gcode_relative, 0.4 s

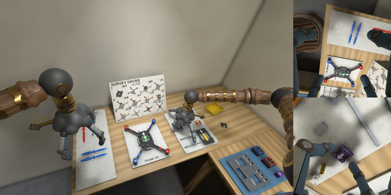R 590 -304 35, -1 0 -100, -12 99 0, 53, tips 0 -36 179, 146 0 157, 0 36 179, -146 0 157. L 495 292 320, 0 0 -100, 54 84 0, 150, tips 0 85 179, 85 0 179, 0 -85 179, -85 0 179. Base. Camera 116 170 852, 68 -28 -68, -33 -94 6

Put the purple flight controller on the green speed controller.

T1 G91 G1 X-0.8 Y0.6 Z-16.4 A0.0 B0.0 C0.0 S53.0
T2 G91 G1 X0.0 Y0.0 Z0.0 A0.0 B0.0 C0.0 S150.0
